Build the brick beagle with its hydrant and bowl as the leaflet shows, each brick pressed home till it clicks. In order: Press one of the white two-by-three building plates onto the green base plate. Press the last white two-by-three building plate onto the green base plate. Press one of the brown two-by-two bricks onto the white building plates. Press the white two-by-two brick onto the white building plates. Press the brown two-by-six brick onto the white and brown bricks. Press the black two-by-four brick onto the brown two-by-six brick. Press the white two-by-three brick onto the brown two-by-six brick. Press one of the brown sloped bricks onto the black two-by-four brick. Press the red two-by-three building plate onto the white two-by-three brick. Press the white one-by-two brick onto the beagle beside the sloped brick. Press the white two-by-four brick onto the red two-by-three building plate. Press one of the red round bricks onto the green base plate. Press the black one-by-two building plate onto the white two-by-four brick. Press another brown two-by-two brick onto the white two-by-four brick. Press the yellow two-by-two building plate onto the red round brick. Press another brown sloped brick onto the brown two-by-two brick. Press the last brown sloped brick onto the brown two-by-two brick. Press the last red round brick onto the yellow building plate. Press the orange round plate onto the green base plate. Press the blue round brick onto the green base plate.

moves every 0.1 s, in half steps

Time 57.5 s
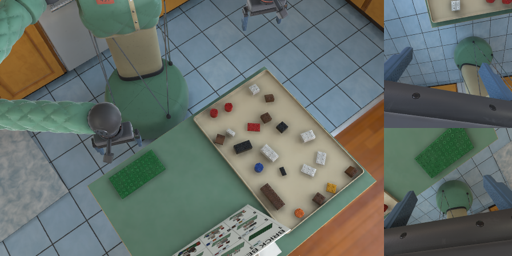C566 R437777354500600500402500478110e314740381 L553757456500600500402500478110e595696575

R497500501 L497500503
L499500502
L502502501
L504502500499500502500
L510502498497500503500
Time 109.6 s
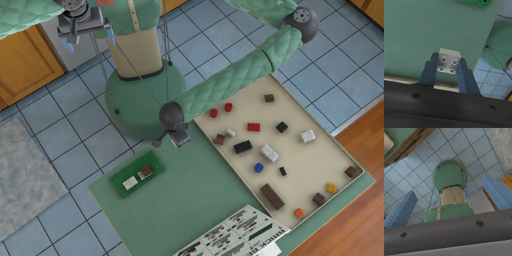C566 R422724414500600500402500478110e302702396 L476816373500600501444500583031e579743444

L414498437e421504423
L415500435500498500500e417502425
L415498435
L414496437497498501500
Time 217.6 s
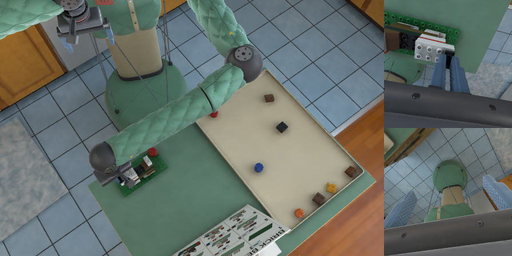C566 R422724414500600500402500478110e303702395 L430807338499600500419499441009e534743411

L501504503
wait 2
L503506503
L503510503e496504498
L503512503
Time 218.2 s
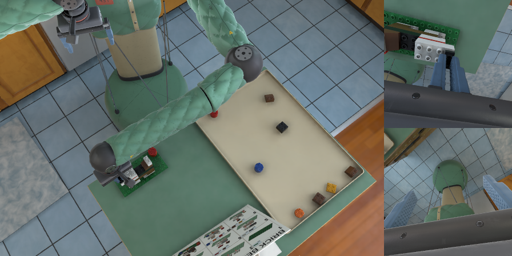C566 R422724414500600500402500478110e303702395 L430807338499600500419499441009e534742411

L505514504
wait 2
L505510504
L503508503
hold
L503508503
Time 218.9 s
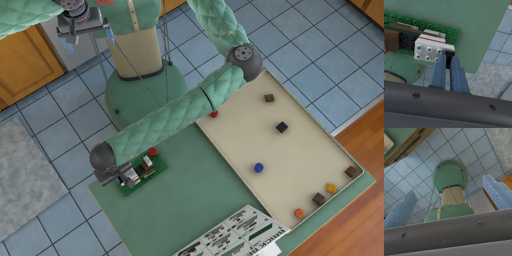C566 R422724414500600500402500478110e303702395 L430807338499600500419499441009e534742411

hold
L503508503500500500500
L503506503
L503498503
L501490503
L501488503
L501494503
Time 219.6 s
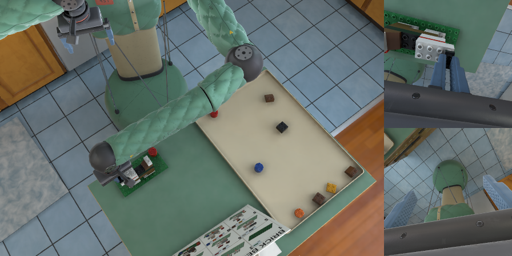C566 R422724414500600500402500478110e303702395 L431806338499600500419499441009e534742411

hold
hold
L502502501500502500500
L502506501
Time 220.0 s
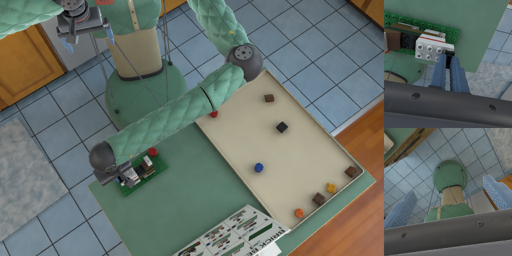C566 R422724414500600500402500478110e303702395 L431806337499600500418499442009e534742411

L501506503
L501506503
hold
L503504503
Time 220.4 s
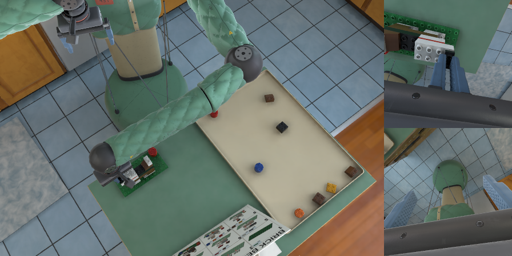C566 R422724414500600500402500478110e303702395 L430807337499600500418499442009e534742411

L503504503
hold
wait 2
L501504503
L501508503501500498500
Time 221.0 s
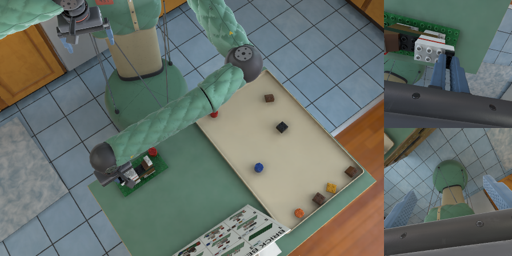C566 R422724414500600500402500478110e303702395 L431807338499600500418499442009e534743411

L503510503
L503510503500500500500
L503508503
hold
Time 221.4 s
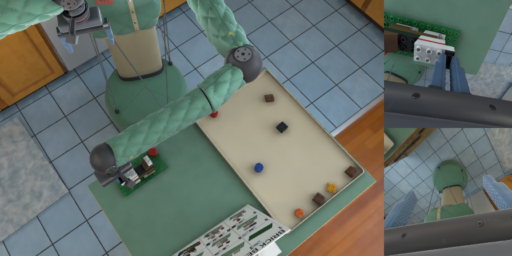C566 R422724414500600500402500478110e302702395 L431808338499600500418500442009e534743411

L503504503
L503500503
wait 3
L501498503500500500510
hold
hold
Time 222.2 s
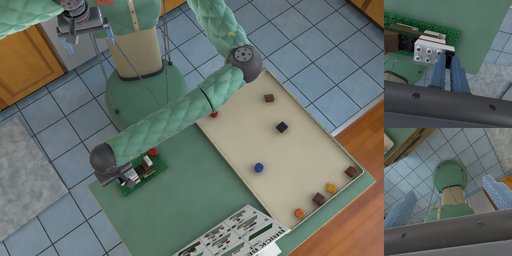C566 R422724414500600500402500478110e303702395 L431808338500600501419500442019e534743411

hold
L503496503
L507478503
L517460501e506478505
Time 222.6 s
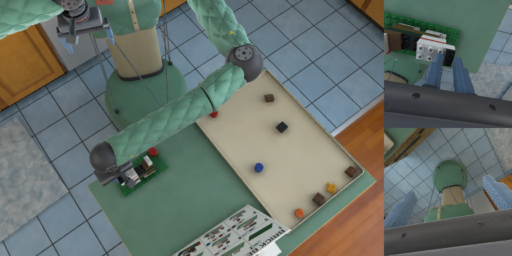C566 R422724414500600500402500478110e303702395 L432805338500600501419500442019e534742411

L545460498
L577474495500498500500
L599492494500496500500
L609504492500496500528e559506531
